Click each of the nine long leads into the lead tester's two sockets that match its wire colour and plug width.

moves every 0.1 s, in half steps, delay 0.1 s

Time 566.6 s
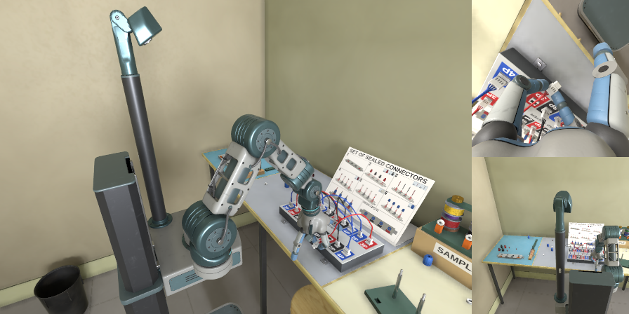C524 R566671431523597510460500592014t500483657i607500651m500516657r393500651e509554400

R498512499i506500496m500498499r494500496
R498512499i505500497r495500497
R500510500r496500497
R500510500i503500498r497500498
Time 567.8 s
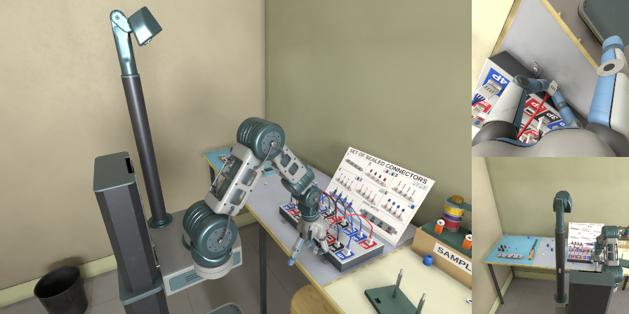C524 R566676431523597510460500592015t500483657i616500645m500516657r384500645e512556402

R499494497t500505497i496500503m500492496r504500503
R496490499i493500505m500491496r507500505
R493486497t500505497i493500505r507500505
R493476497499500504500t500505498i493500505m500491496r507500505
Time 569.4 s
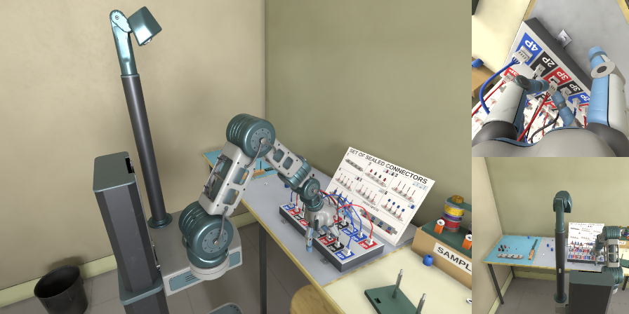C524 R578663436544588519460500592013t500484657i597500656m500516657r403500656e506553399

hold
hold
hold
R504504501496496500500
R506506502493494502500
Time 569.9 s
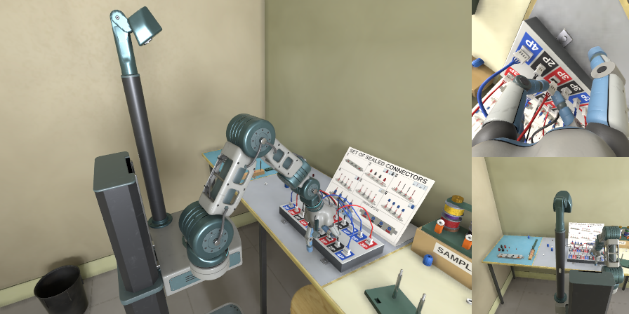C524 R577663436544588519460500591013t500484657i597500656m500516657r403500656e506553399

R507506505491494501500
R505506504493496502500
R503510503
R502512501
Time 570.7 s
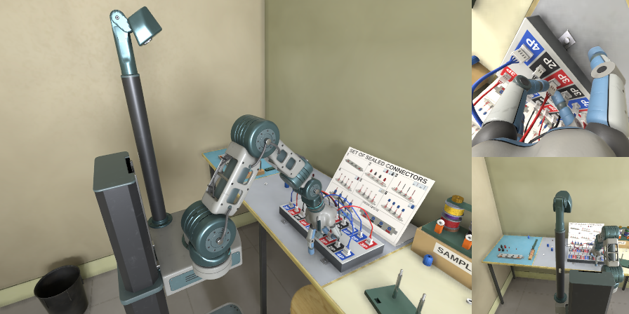C524 R578665436542589519455502589013t500484657i597500656m500516657r403500656e509554400

hold
hold
R501502498t500507497i502500499m500488494r498500499
R501504498t500514493i505500498m500477487r495500498
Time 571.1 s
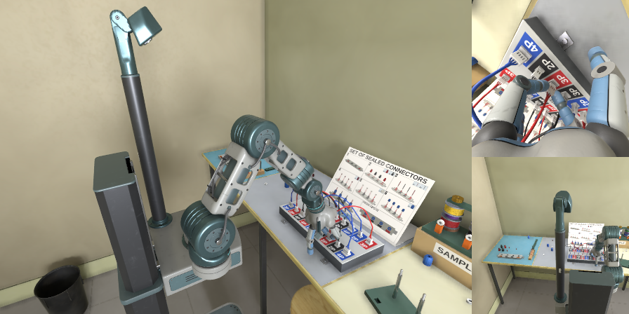C524 R578665436541589519456502590013t500484657i597500656m500516657r403500656e509554400

R501510498t500521487i504500498m500467477r496500498
R501514498i501500500r499500499
R501520498i498500501m500467477r502500501
R501522498r503500501
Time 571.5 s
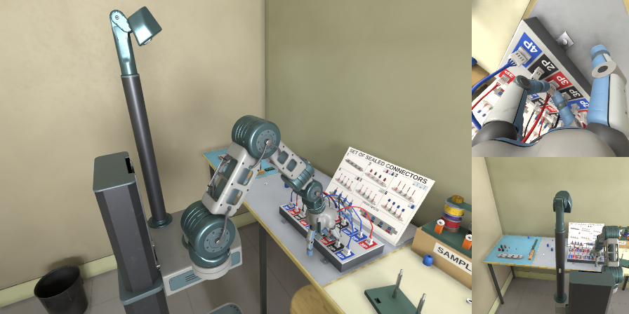C524 R578667436541589519456502590010t500486655i601500654m500515657r400500654e510555400

R501518498i498500501
hold
hold
R500508496
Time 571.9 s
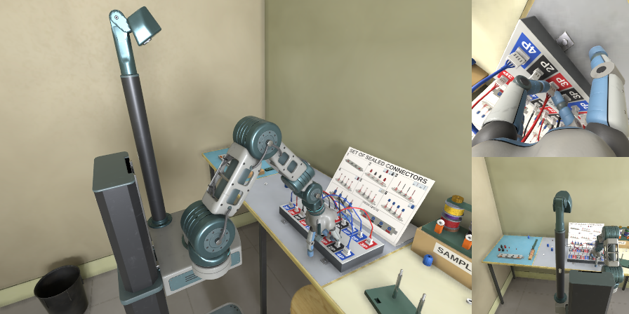C524 R578667436542589520455501590010t500486655i598500655m500515657r402500655e510555400

R500502496t500515492i499500500m500474484
R499502497t500505497i499500500m500491495
Rt500499500i501500500m500501500
Rt500497500i501500500m500503500
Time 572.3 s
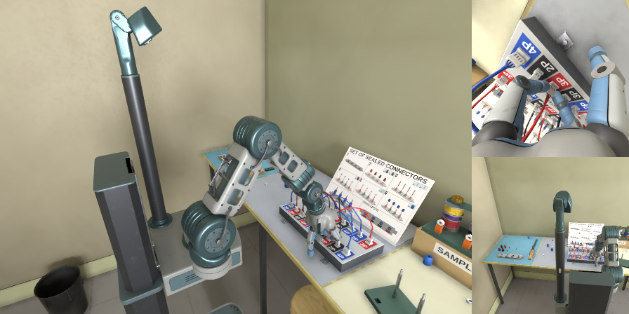C524 R578667436541589519456501590012t500485656i598500656m500516657r402500655e510555400

Rt500497500
hold
R501502498i501500499m500503500r498500499
Rt500498501
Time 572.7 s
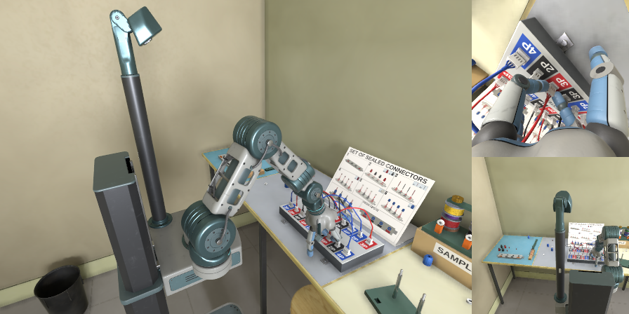C524 R578667436541589519456501590015t500484655i599500655m500518657r402500655e510555400

R501498498t500497501m500504500
R498492499498500506500
R496486499496500511500t500496501i501500500m500503501
R493478497492500516500t500498501m500501501
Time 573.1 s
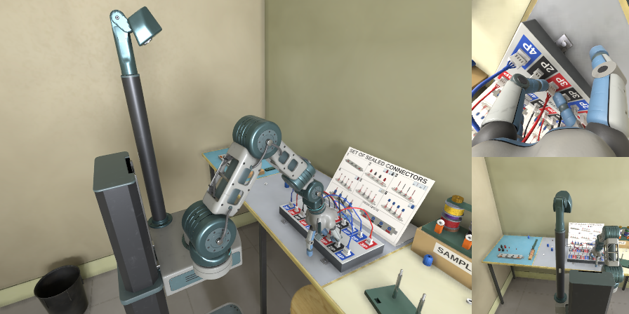C524 R577666435538591517456501590021t500481656i600500655m500521657r401500655e510554400

R487470495490498522500t500500501i510500495r490500495
R476456489487498529500t500500501i515500491r486500492
R464446482485500535500t500499501i514500491r482500489
R443440474487500529500i513500491r485500489
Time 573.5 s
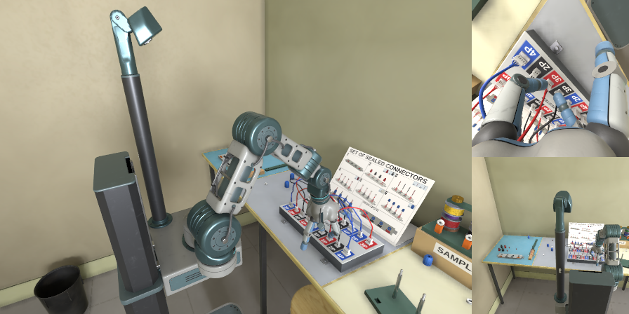C524 R572657433519598509455500589022t500480657i612500648m500521657r388500648e509551398

R425438467490500522500i511500491r489500491
R411442460t500499500
R409444459r496500497
R419440465501500498500i502500498
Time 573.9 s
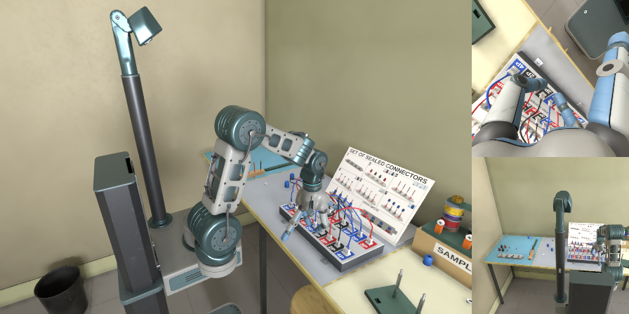C524 R555645425510599505455500589024t500479657i623500639m500521657r377500639e494544390

R436432471
R457432479503500499500i501500499
R473438487e446496478
R487462495
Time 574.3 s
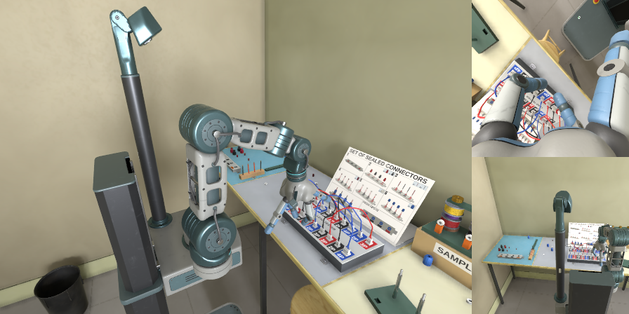C524 R545631420512599506455500589024t500479657i624500639m500521657r376500639e478542382

hold
hold
hold
hold
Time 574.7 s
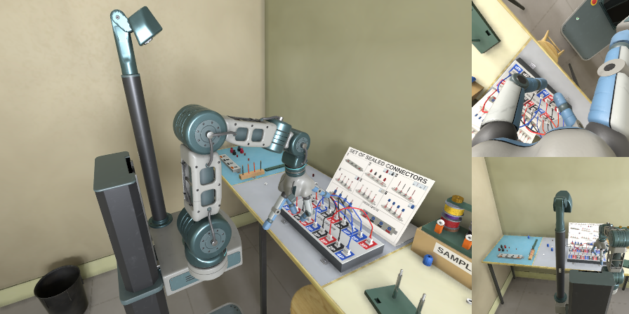C524 R544629420512599506455500589024t500479657i624500638m500521657r376500639e477542382

hold
R500500500
hold
hold
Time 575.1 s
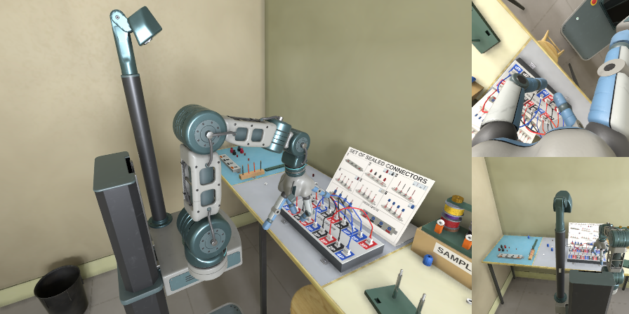C524 R544629420512599506455500589024t500479657i624500638m500521657r376500639e477542382

hold
hold
hold
hold
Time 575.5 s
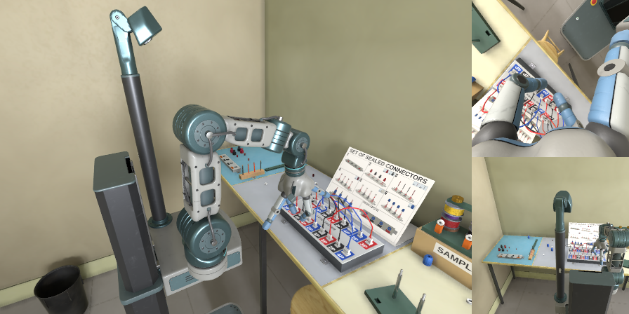C524 R544629420512599506455500589024t500479657i624500638m500521657r376500639e477542382

done
